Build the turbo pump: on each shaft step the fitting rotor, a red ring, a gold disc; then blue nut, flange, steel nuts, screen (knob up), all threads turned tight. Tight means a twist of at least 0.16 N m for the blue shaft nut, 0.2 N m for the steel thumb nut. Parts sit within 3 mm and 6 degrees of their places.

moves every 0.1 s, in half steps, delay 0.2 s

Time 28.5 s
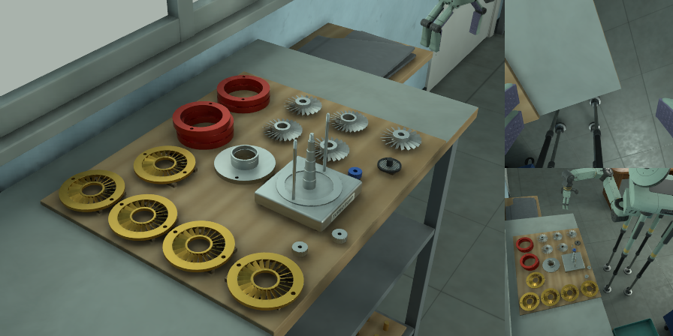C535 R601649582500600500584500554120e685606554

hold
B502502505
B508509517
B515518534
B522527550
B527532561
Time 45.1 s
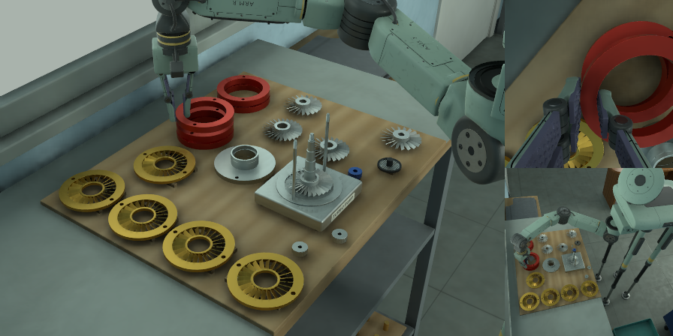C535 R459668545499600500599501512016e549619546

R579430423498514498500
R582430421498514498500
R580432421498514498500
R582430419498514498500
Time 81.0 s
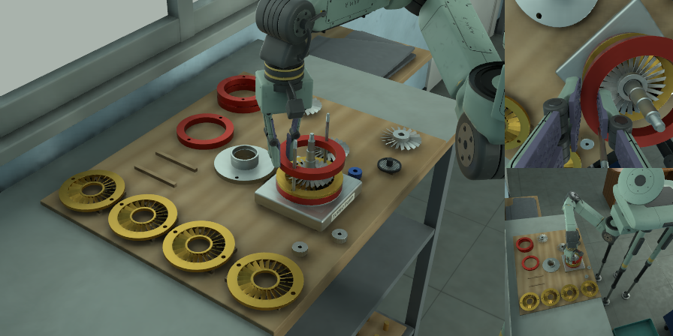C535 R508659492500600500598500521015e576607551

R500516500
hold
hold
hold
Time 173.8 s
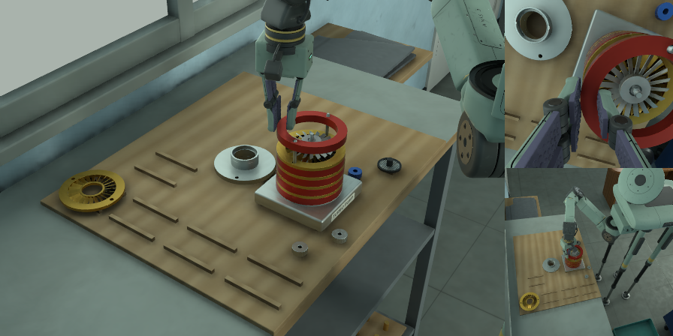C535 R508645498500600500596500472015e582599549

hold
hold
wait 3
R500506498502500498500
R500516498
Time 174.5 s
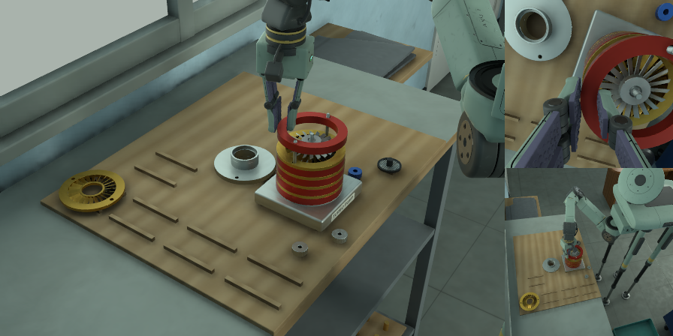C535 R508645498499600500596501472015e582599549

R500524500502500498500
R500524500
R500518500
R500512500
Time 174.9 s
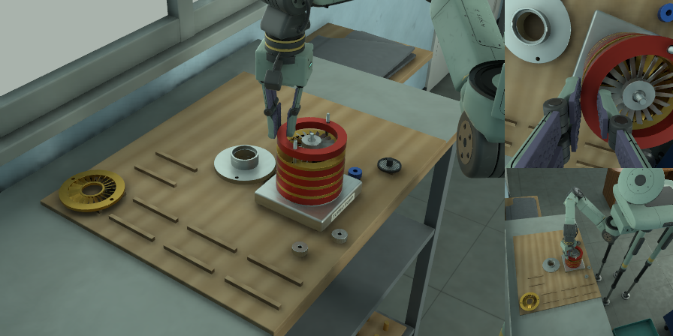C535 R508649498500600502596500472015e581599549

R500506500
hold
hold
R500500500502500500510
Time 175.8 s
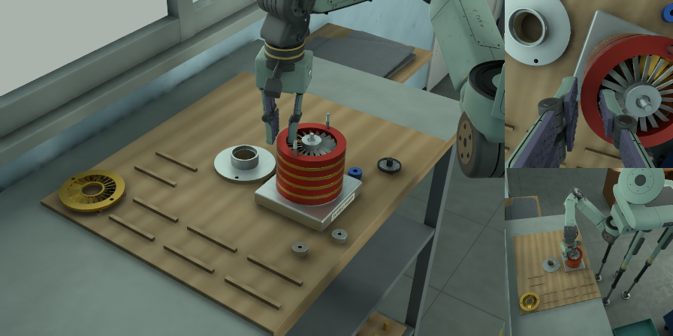C535 R508651498500600503596501472025e581600549

R500490500
R500470500
R498444500500502500500
R496424500500506500500
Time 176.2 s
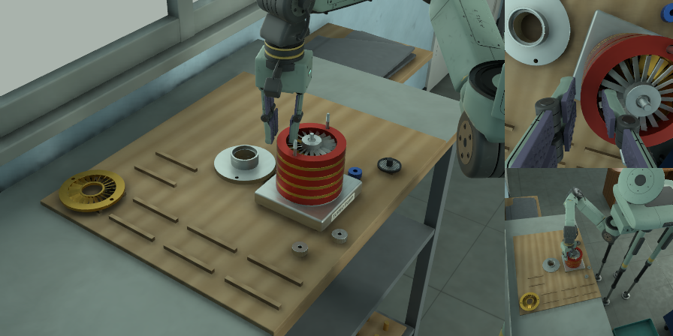C535 R508651498500600502596500472026e581600549

R482430501498510500540e483482489
R460460503498514500540e456504495
R432500503500520500540e436514496
R410536504500524500540
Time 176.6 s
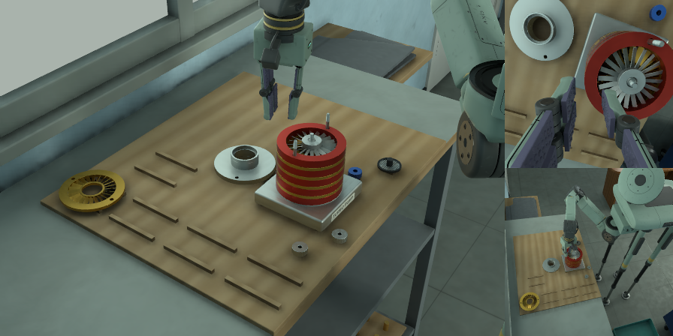C535 R507637498500600502595501468027e580595547

R393556505500526500540
R385564506500526502540
R381566506500528502540
R383568506500528502540
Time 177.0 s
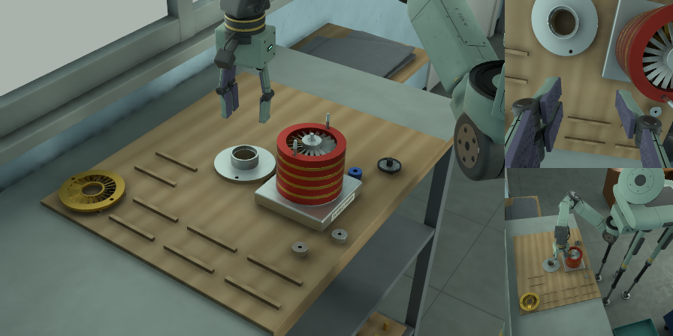C535 R490642499501600501589499454057e565598545

R383568506500528502540
R381568506500528504536
R381568506500528504500
R381570506502528504500
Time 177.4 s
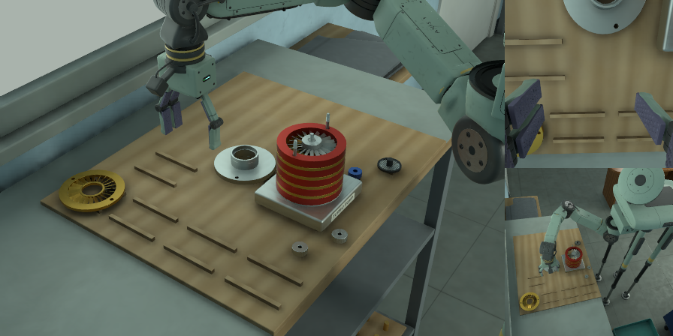C535 R466655501502600500578499437093e546603539

R385568506502528502500
R395560505500526504500
R414550504500520504500
R436538504502514504500
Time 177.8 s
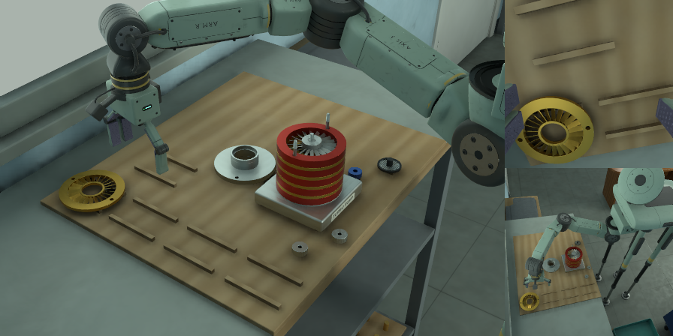C535 R442669502502600500564499423120e528612528

R462524503502510502500
R484510503
R496502502
hold
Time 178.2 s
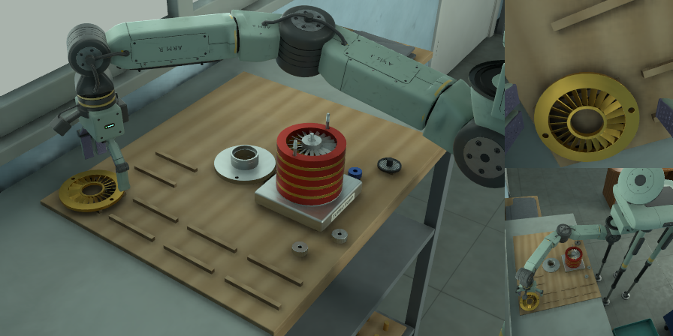C535 R428677503501600499555499416120e517619518

hold
hold
R498514500
R498526498
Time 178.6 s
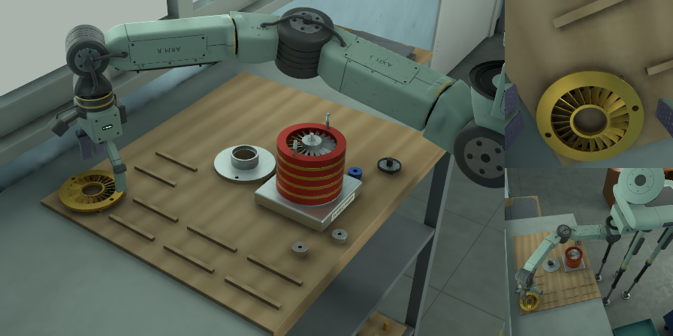C535 R428677503500600500554500416120e517619517

R498534498500498500500
R496530498
R494522496
R491512491
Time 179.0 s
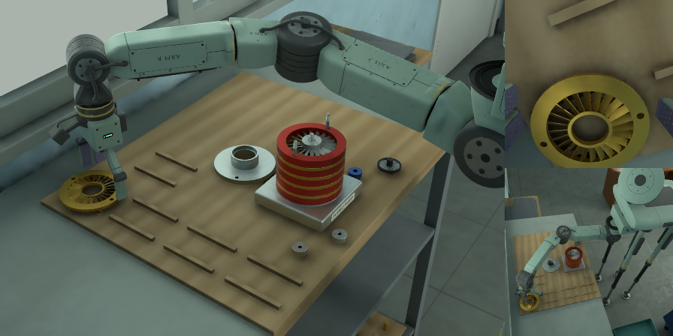C535 R427682503500600500555500416120e517621518

R491504491
R490500493
hold
R496500498
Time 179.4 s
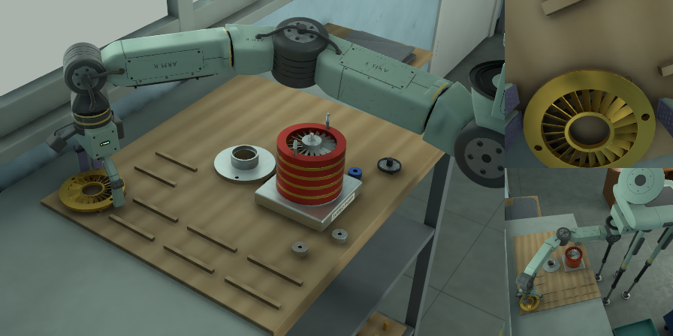C535 R426684502500600500555500416120e515623516

hold
R500500500500500500485
hold
hold
hold
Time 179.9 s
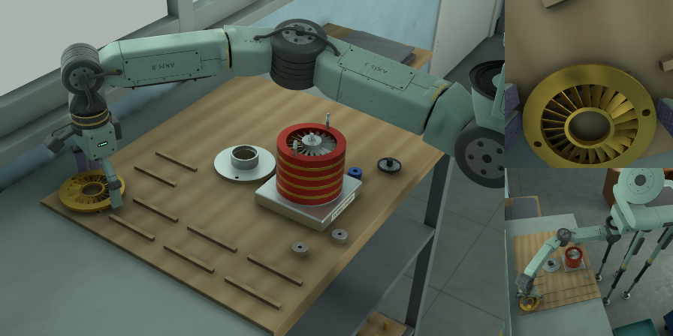C535 R425684501500600500555500416120e514623515

hold
hold
hold
hold
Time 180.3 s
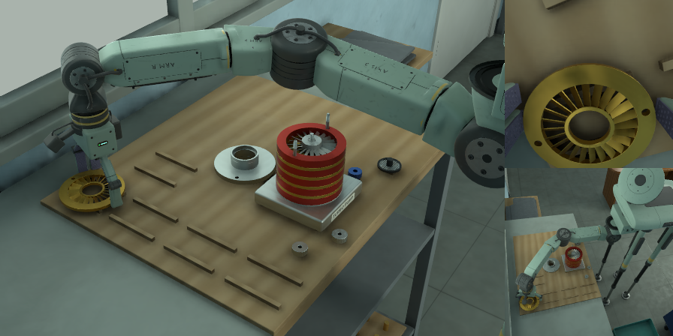C535 R425684501500600500555500416117e514623515

hold
hold
R510488499500508500500
R524472498500518500500
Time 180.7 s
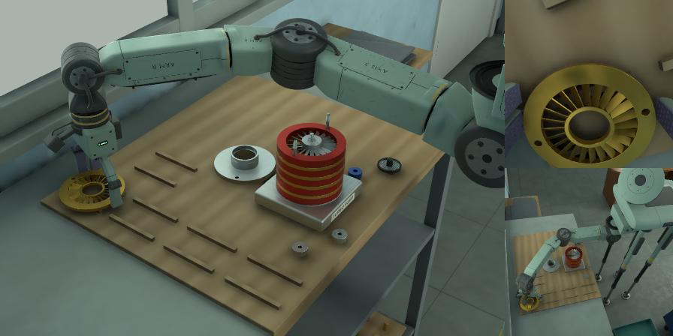C535 R425684501500600500555500416117e514623515

R550454495500530500500
R579448491500540500500
R601444491498546500500
R613442490498550498500
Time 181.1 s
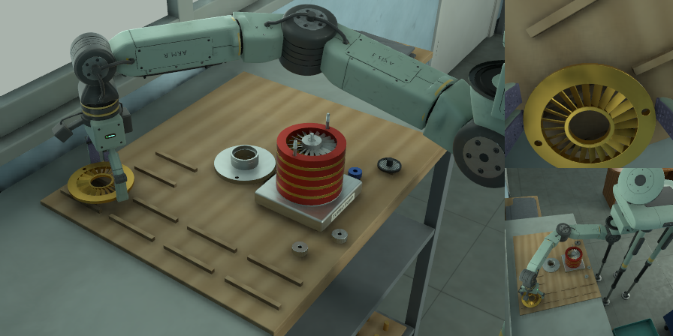C535 R432678500500600501541501409117e519619520

R615442490498552498500e582450556
R615440488498552498500e581466552
R615442488498552498500e579480547
R617440488498552498500e581486546
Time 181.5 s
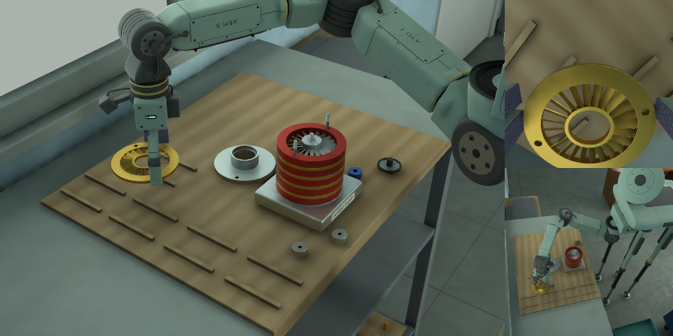C535 R455666498499600501507501400117e536607533

R617440490498552498500e582478536
R615440490498552496500e576488533
R617440488498554496500e578486527
R615444488498552498500
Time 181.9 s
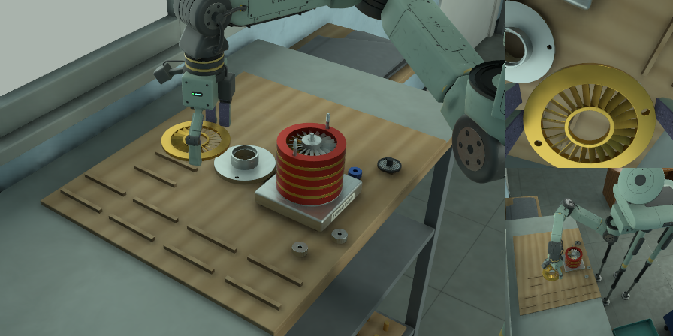C535 R478654495499600500470500405117e553603542

R619454488500552498500e591474514
R623466488498552498500e585498518
R613488490498548496500e581506518
R601504491498542496500
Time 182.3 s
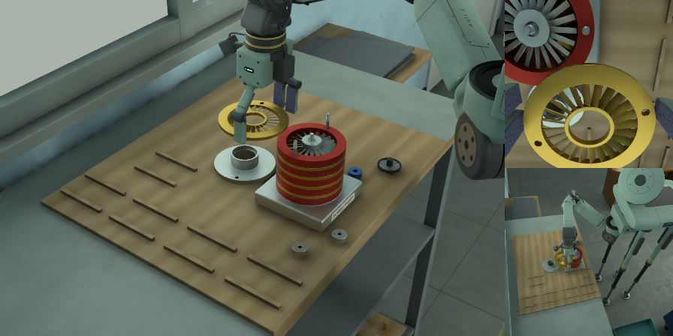C535 R503644493498600501437500422117e571598547

R577510491498532498500
R553510494500522498500
R524506498
hold
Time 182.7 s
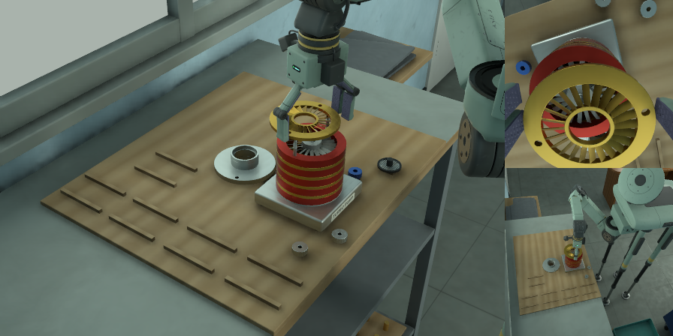C535 R522645491499600500418499442117e588599549

R500500500498500500500
hold
hold
hold
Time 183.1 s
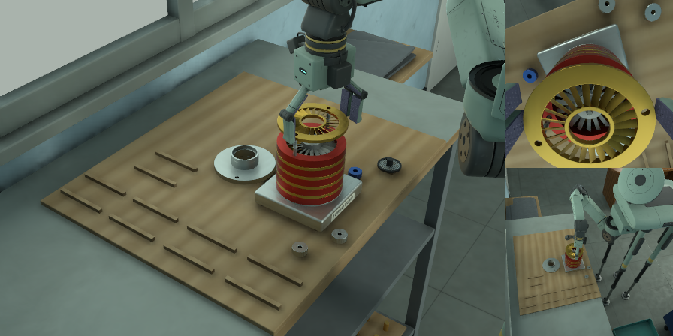C535 R523645491500600500417500444117e591598549

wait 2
R498502500
R498504500
R498508500
R500510500
R500510500
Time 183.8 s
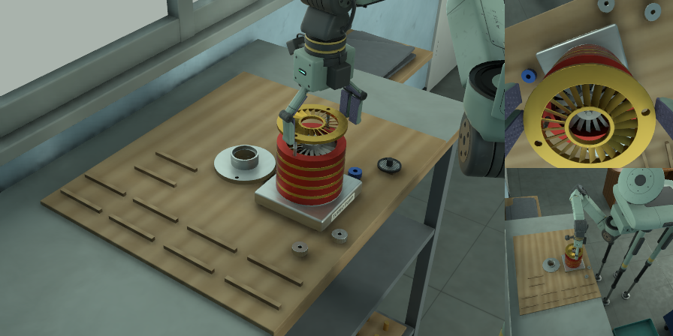C535 R523646491500600500417500444117e591599549

R500510500
R500510500
R502512500
R500512500
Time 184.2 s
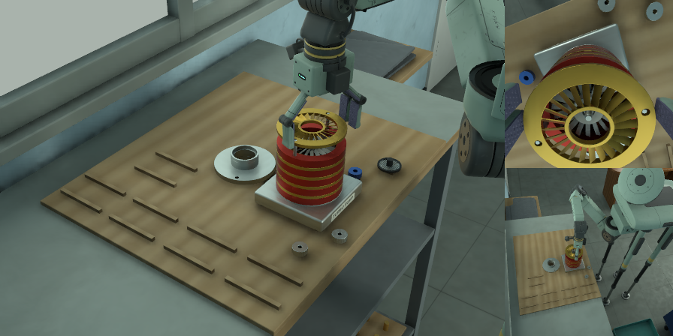C535 R523648490500600500417500444117e591599549

R500510500
R500510500
R500508500
hold
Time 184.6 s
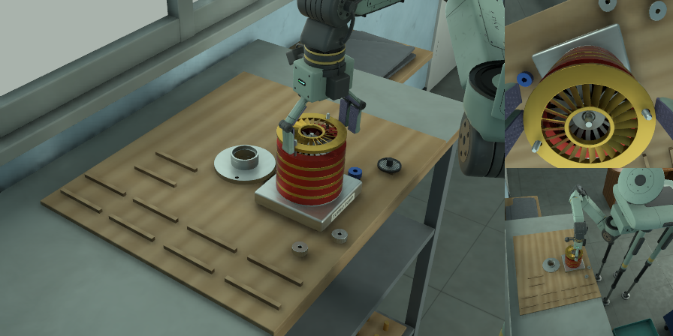C535 R523651490500600500417500444117e591600550

hold
hold
R500506500
R500512500
R500514500
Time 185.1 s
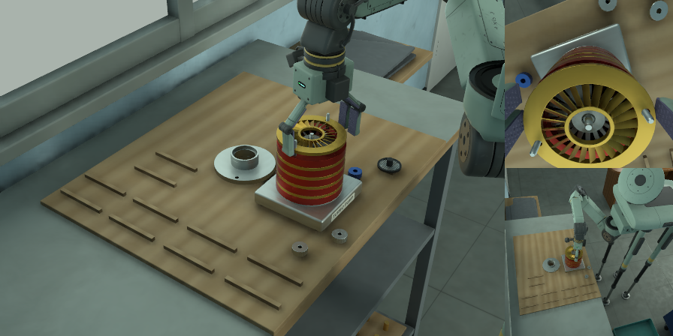C535 R523651491500600500417500444117e591601550

R500510500
R500506500
hold
hold
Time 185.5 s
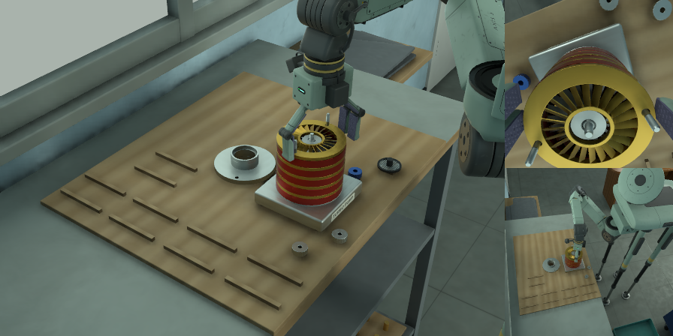C535 R523654491500600500417500444117e590601550

R500500500500500500510
hold
R502500498
R505496492
R507484492
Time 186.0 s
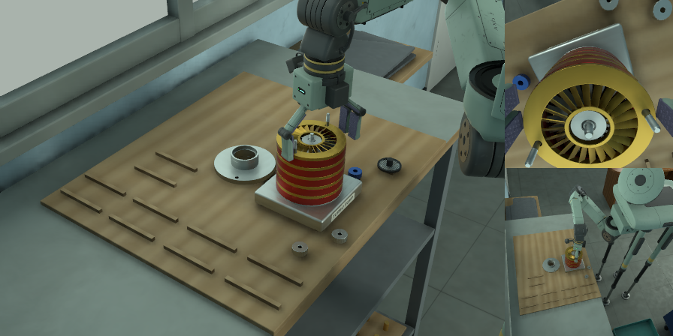C535 R523654491500600500417500444120e590601550

R504468494
R502448500e498488494
R500428500
R501426512500498500460
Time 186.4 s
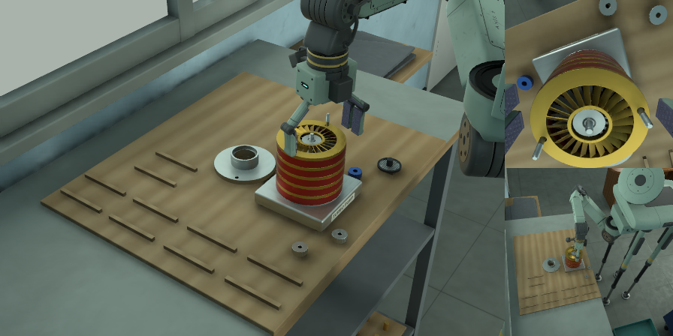C535 R524650489500600500417500444120e591600550

R504442530500496500460
R508470557500494500460
R512496583500494500460
R515512599500494500460
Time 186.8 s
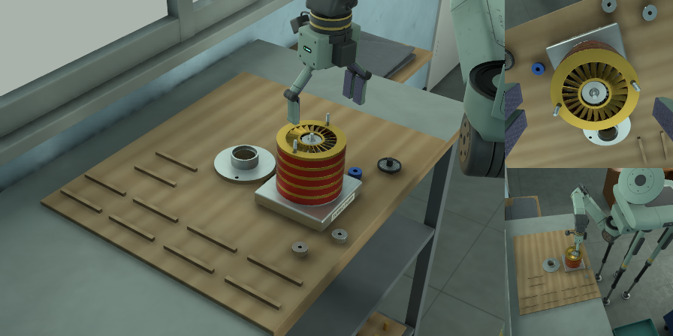C535 R525636493500600500418499443112e592597548

R517518599500494498460e566530504
R512516583502494498460e556510496
R510512561502496500460e543502493
R506508536502498500460e526498494
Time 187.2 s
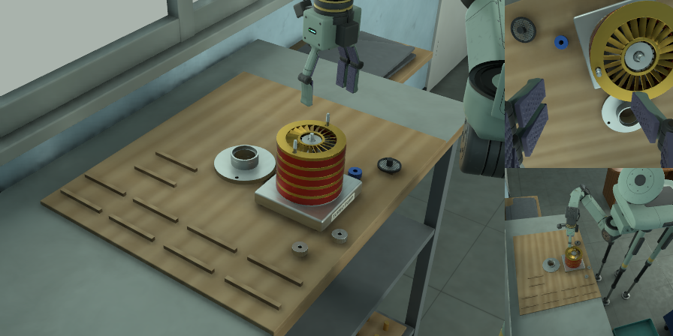C535 R528638513500600499421500439077e603606551

R503504516502498500500e514494495
R500500504
hold
hold
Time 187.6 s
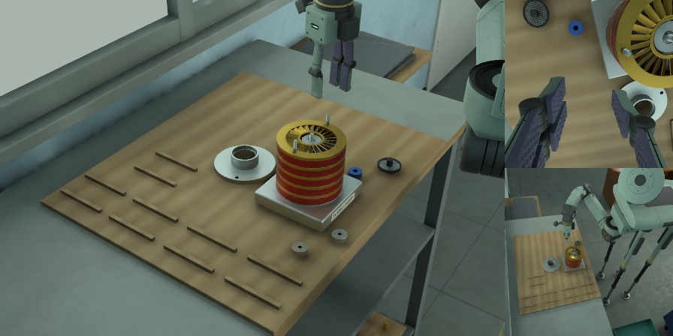C535 R529640519500600500422500437041e610606550

B496500500
B483498500
B468497500
B459496500
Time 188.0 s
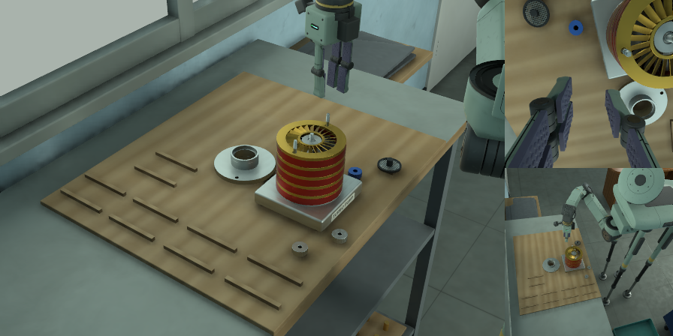C535 R529640519500600500422500437033e610605549

B462496500
B477497500
hold
hold
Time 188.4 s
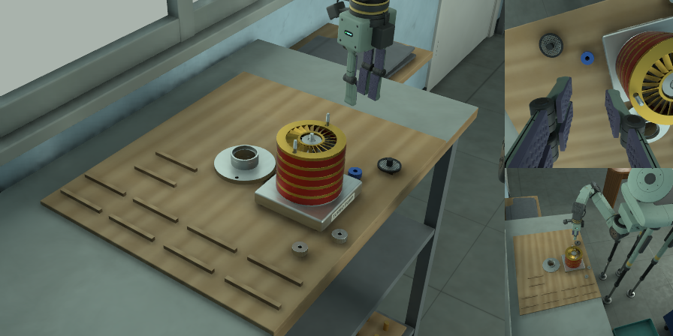C535 R543639511500600500422500437033e622605542

hold
hold
hold
hold
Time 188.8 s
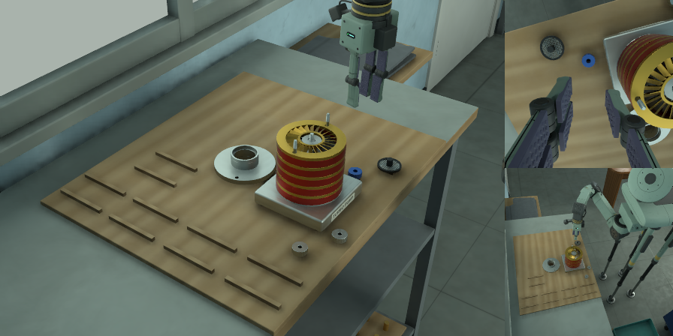C535 R543640511500600500422500437033e624605541

R500518500
R500542500
R502576500
R502600498
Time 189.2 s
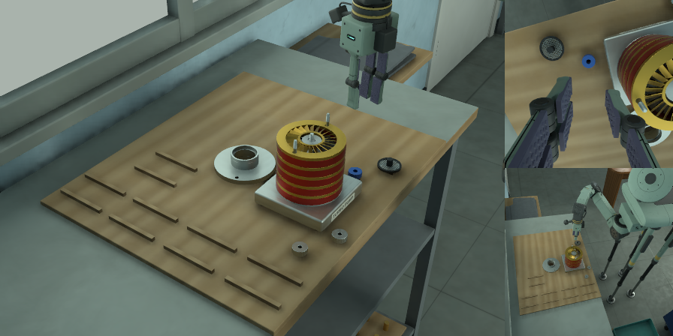C535 R543642511500600500422500437033e624606541

R502610498
R502606498
R502582498
R502556500e502532506
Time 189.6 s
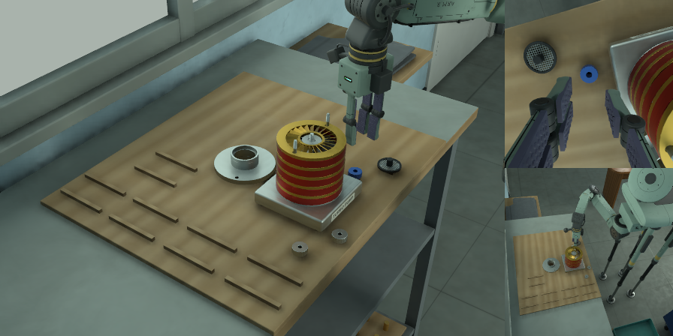C535 R544662511500600500422500437033e626614544

R500528500
hold
hold
hold
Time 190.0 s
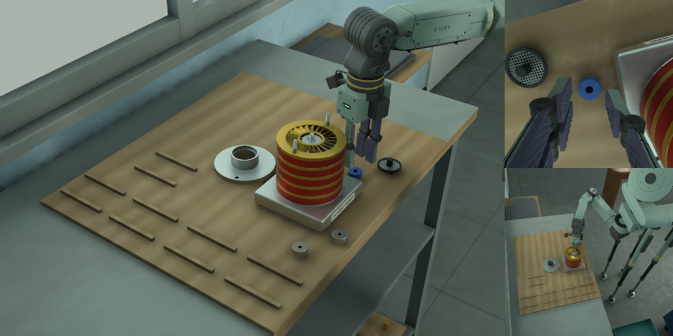C535 R544673511500600500422500437033e627621545

hold
hold
hold
R500502500
R500502502
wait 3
